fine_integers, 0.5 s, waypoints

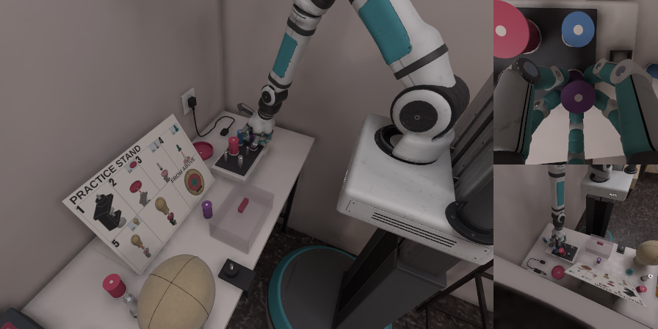R 526 -165 98, 29 -10 -95, -78 -60 -17, 33, tips 0 -25 146, 26 -7 146, 14 20 146, -13 20 145, -22 -7 146. Base. Camera 204 607 772, 30 -65 -70, -90 -44 3
52624,-16455,9789,-27384,13809,-4785,3253,0,-2489,14558,2572,-717,14621,1409,1961,14604,-1324,1974,14518,-2244,-710,14631,0,0,0

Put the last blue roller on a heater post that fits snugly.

52552,-16680,12008,-27280,13991,-4772,5767,0,-3737,14613,3565,-1132,14619,2136,2943,14599,-2102,2966,14614,-3482,-1117,14627,-18,4,1
